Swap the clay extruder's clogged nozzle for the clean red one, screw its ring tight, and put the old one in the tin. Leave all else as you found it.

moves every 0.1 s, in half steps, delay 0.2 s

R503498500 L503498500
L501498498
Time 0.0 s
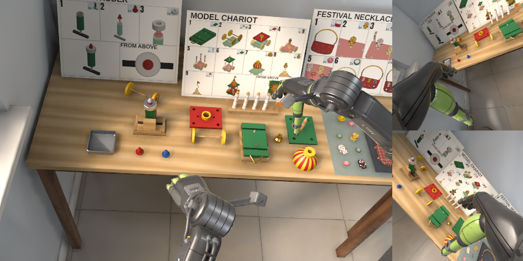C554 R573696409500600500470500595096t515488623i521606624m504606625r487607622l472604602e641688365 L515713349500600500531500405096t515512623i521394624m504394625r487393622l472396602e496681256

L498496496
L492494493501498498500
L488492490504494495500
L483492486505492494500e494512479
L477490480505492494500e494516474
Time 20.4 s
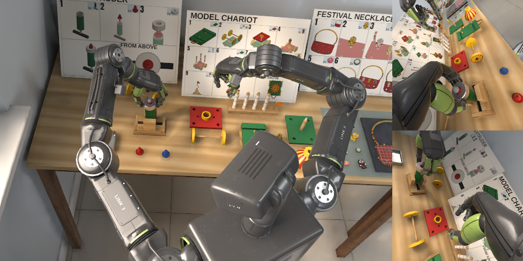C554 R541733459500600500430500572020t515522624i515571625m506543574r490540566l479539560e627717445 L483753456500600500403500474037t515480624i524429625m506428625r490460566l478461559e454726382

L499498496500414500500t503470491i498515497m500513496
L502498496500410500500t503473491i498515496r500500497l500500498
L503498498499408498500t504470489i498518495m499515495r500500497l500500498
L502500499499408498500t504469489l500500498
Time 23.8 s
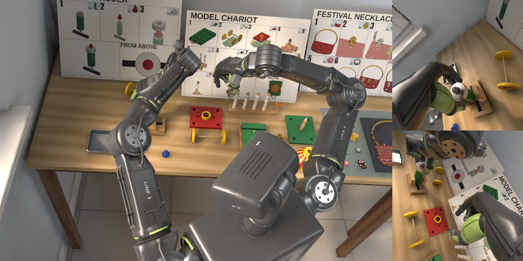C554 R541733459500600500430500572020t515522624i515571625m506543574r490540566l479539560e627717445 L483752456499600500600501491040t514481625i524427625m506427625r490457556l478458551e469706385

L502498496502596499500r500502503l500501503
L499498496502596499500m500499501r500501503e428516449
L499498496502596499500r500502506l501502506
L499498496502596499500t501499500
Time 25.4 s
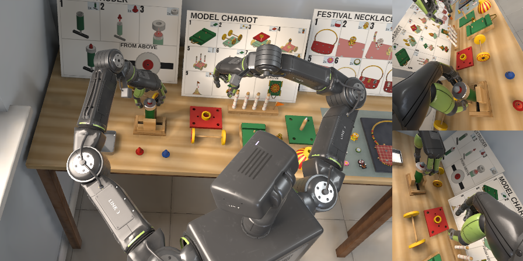C554 R541733459500600500430500572020t515522624i515571625m506543574r490540566l479539560e627717445 L483753456501600500403501476041t515481625i524426625m506426626r490459566l478461560e456727384

hold
hold
L499498498500498500500t500494500i500505500m500505500
L499498498500496500500t501490498i499505499m500505498l501500499
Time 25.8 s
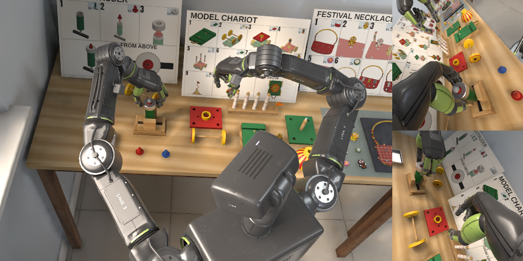C554 R541733459500600500430500572020t515522624i515571625m506543574r490540566l479539560e627717445 L483753456500600500401500486041t515481625i524426625m506426626r490459566l478461560e458726385

L500498497500490500500t500495500i500504500m500505500l501500500
L498498497500470500500t501490498i499505499m500504499r500500499l500499499
L498496497500450500500t502478494i499511498m500509497r500500497l500500498
L499498496500430500500t503471490i498514496m500512495l501500497
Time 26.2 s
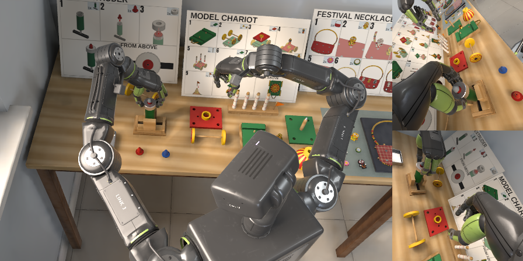C554 R541733459500600500430500572020t515522624i515571625m506543574r490540566l479539560e627717445 L483753456500600500402499479035t515478625i524428625m506429625r490459566l479461559e455727383

L500498497500416500500t503474491r500500497l501499497
L500498497500410500500t503476493m500512496r500500497l501499497
L502498496502408499500t503477494i498513497
L502498496500408497500t503478494m500510497r500500497l500500498
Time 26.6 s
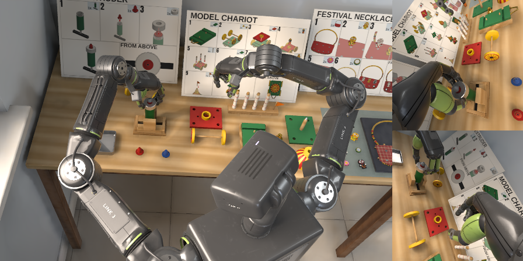C554 R541733459500600500430500572020t515522624i515571625m506543574r490540566l479539560e627717445 L483753456499600499427499431031t514476624i524429625m506430625r490459562l479460556e443727372

L500498497499408498500t503481495i498510498m500509497l500500498
L500498497499408498500t503483496i498509498m500507498r500499497l500500498
L502500499499408498500t503485496l500499498
L502500499499408498500i499509498
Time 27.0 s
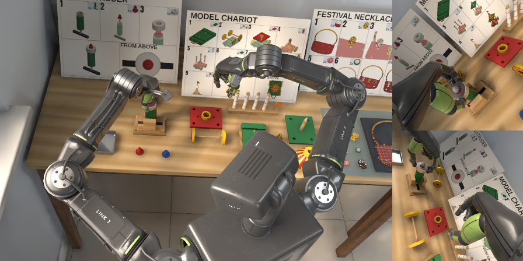C554 R541733459500600500430500572020t515522624i515571625m506543574r490540566l479539560e627717445 L483753456499600500487500401032t514476624i524429625m506430625r490459559l479460553e441720368

L500500497498406501500t503484496r499499498l500499499
L500500497498406501500t503480495i498510498m500508498l500499499
L500500497497406500500t503478494i498511497m500509497r500499499
L500500497497408500500
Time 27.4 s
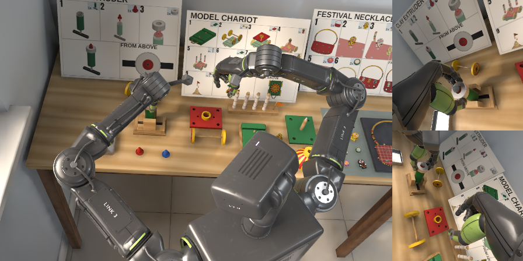C554 R541733459500600500430500572020t515522624i515571625m506543574r490540566l479539560e627717445 L483752456500600500553500415032t515477624i525429625m506430625r490458556l478459552e450713375

L500500497497408500500
L500500497499408498500i498511498
L500502497499408498500
L500502497497410500500
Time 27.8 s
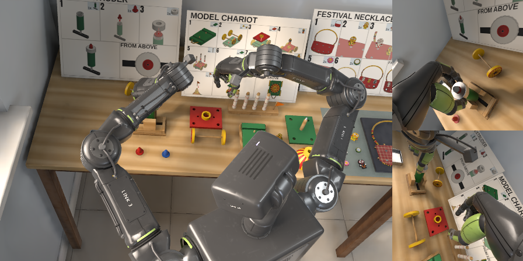C554 R541733459500600500430500572020t515522624i515571625m506543574r490540566l479539560e627717445 L483752456500600500595500468032t515477624i524430625m506431625r490457556l478458551e465711385

L502504496497424500500
L502504496499444498500t503479495m500508498
L500502497499470498500
Lt503480495i499510498
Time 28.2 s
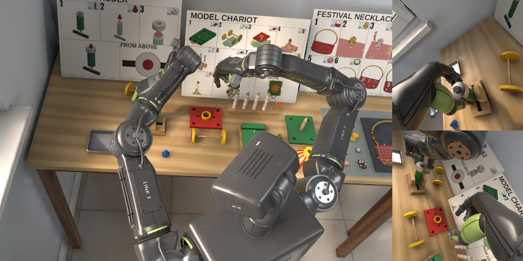C554 R541733459500600500430500572020t515522624i515571625m506543574r490540566l479539560e627717445 L483752455499600501596501527032t515477624i524430625m506431624r490457556l478458551e482709391

Lt503481496m500507498
Lt504482496i498509498
L499498498500500500500
hold
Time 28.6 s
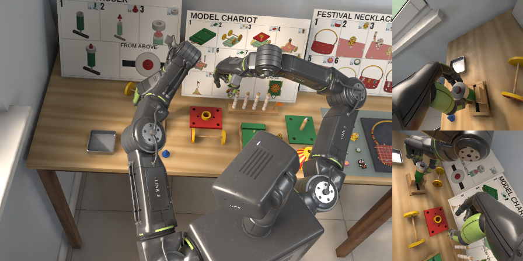C554 R541733459500600500430500572020t515522624i515571625m506543574r490540566l479539560e627717445 L483752455499600500594501535032t515477624i524430625m506431625r490457556l478458551e484709392

Lt503482496i499509498
hold
L500498497500500500500
hold
hold
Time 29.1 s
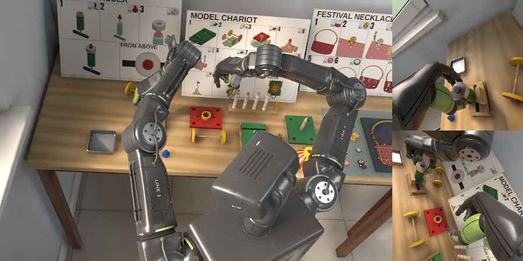C554 R541733459500600500430500572020t515522624i515571625m506543574r490540566l479539560e627717445 L483752456498600500593501535032t515477624i524430625m506431625r490457556l478458551e485708392

hold
L499500496500504497500t502485497i499508499m500505499
L499504496499512496500t501494499i499503500m500502500
L499504496499530498500t500501500i500499500m500499500e467498490
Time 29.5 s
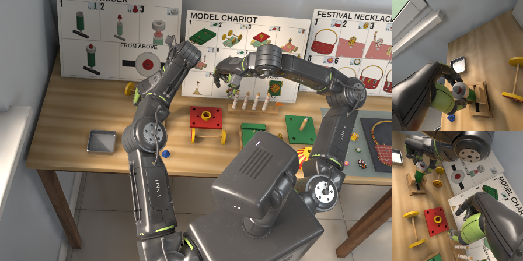C554 R541733459500600500430500572020t515522624i515571625m506543574r490540566l479539560e627717445 L483752455499600500594501534032t516477624i524429625m506431625r490457556l478458551e484708391

L499502498502550499500t499503500i500497500m500497500
L499502498502572499500t499504500i500496500m500496500e429492469
L500498497502588499500
L499496496502594499500i500499500r500500501l500500501
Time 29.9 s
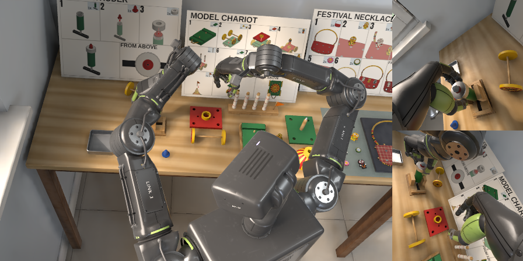C554 R541733459500600500430500572020t515522624i515571625m506543574r490540566l479539560e627717445 L483753456500600500600500499039t516480625i524426626m506428625r490457556l478458551e473706387

L499494496502596499500r500500503l500502504
L500496497502596499500m501499500r500501503l500501503
L499498498502596499500r500502507l501502505
L499498498502596499500t500499500l500500503
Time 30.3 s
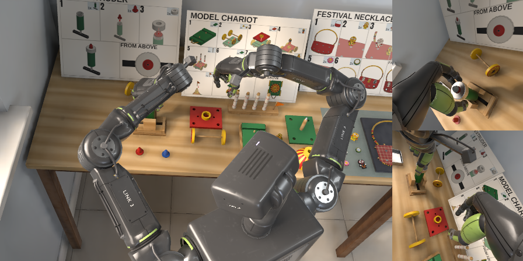C554 R541733459500600500430499572020t515522624i515571625m506543574r490540566l479539560e627717445 L483752455500600500575500434042t515482624i524425626m506426625r490458559l478460554e456707376

L498498497502594499500l500500503
L498498497502594499500r500500502l500500502e453536465
L498498497502596499500r500500502l501501502
L497496500502596499500
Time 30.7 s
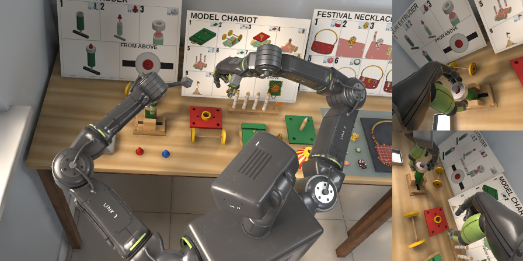C554 R541733459500600500430500572020t515522624i515571625m506543574r490540566l479539560e627717445 L483753455500600499512499401041t515481624i524425626m506425625r490460564l478460558e443715368

L497498500502594499500
L497498500502596499500
L499498498502598499500
L500500500503598500500
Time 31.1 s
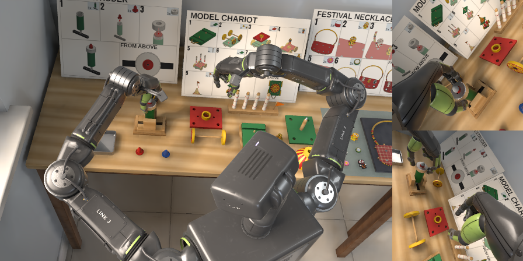C554 R541733459500600500430500572020t515522624i515571625m506543574r490540566l479539560e627717445 L483752455500600499444499417041t515481625i524425626m507425625r490460566l479461559e441725369

L500500500503594500500
L500500497502580499500e564488554
L500498497500562500500
L499496498501534502500
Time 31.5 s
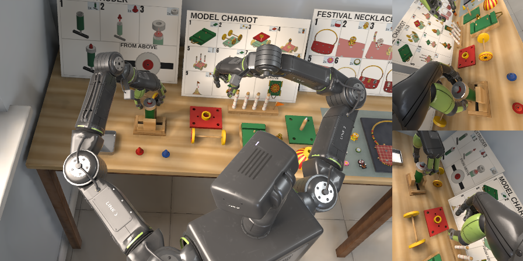C554 R541733459500600500430500572020t515522624i515571625m506543574r490540566l479539560e627717445 L483753456501600500404501471041t515481625i524425626m507425625r490460566l479461559e452727381

hold
hold
hold
Lt500495500i499506500m500505500
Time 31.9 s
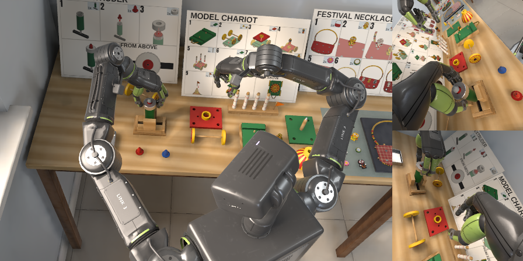C554 R541733459500600500430500572020t515522624i515571625m506543574r490540566l479539560e627717445 L483753456500600500401500486041t515481625i524425626m507425625r490460566l479461559e458726385

L500498497500496500500
L500498497500488500500t500495500m500505500
L498498497500470500500t500491498i500504499m500503499r500500499
L498498497500452500500t502481495i499509497m499507497r500500497l500500498
